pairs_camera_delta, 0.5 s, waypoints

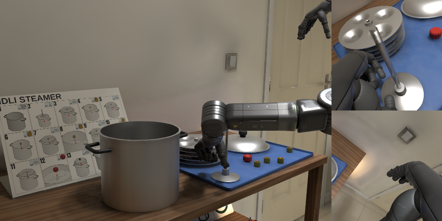R 600 -301 1331, 0 98 18, -64 -14 76, 96, tips 15 -12 123, 21 106 124, 4 106 125, -13 107 122, -28 104 102. L 171 171 1031, 32 91 28, 33 17 -93, 20, tips 16 -23 106, 17 -71 108, 6 -43 74, -10 -40 66, -21 -39 60. Base. Camera 403, 0 -98 -18

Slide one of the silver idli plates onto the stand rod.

R: position x=+0 y=+0 z=-1 | L: position x=+20 y=+33 z=+13 rotation rx=+0.1 ry=+0.0 rz=-0.1 grip=-1 middle middle_x=+0 middle_y=-1 middle_z=+0 ring ring_x=+0 ring_y=+0 ring_z=-1 little little_x=+0 little_y=+0 little_z=+0 | base forward=+0 left=+0 turn_left=+0.0
